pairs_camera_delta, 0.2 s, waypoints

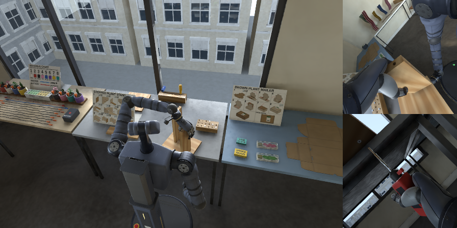R 110 429 1898, -49 -61 62, 83 -55 11, 0, tips 24 33 125, 21 47 113, 6 33 95, -8 32 95, -26 44 104. L 99 152 1586, 7 73 68, -84 -32 44, 46, tips 16 -16 124, 21 -77 125, 4 -77 126, -13 -78 122, -28 -79 109. Base. Camera 2225, -8 -74 -67

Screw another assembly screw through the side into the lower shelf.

R: position x=-1 y=-1 z=+0 rotation rx=-0.3 ry=+0.1 rz=-0.1 thumb thumb_x=-4 thumb_y=+20 thumb_z=-5 index index_x=-2 index_y=-15 index_z=-9 middle middle_x=+1 middle_y=-7 middle_z=-17 ring ring_x=+2 ring_y=-7 ring_z=-10 little little_x=+9 little_y=-8 little_z=-6 | L: position x=-5 y=-17 z=-13 rotation rx=-0.4 ry=+0.3 rz=-0.1 grip=+1 thumb thumb_x=+0 thumb_y=+0 thumb_z=+0 index index_x=+0 index_y=+0 index_z=+0 middle middle_x=+0 middle_y=+0 middle_z=+0 ring ring_x=+0 ring_y=+0 ring_z=+0 little little_x=+0 little_y=+0 little_z=+0 | base forward=+0 left=+0 turn_left=+0.0
